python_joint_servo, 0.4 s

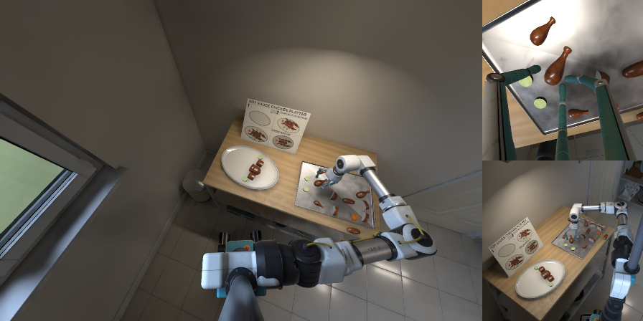R joints 50 88 -59 92 -92 79 -15, 418 -536 37, 0 0 -100, -95 -31 0, 41, tips 0 -58 199, 10 5 200, -9 5 199. Torso joints 379. Base. Camera 61 -15 1036, 49 -1 -87, -4 -100 -1
arm.servo_j([0.865, 1.530, -1.033, 1.598, -1.611, 1.379, -0.254])
arm.gripper.move(0.041)
arm.move_thumb(0.000, -0.058, 0.199)
arm.move_index(0.010, 0.005, 0.200)
arm.move_middle(-0.009, 0.005, 0.199)
torso.move(0.379)
base.move(0.000, 0.000, 0.000)

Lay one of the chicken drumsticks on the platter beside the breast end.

arm.servo_j([0.843, 1.520, -1.047, 1.588, -1.619, 1.341, -0.254])
arm.gripper.move(0.040)
arm.move_index(0.010, 0.006, 0.200)
arm.move_middle(-0.009, 0.005, 0.200)
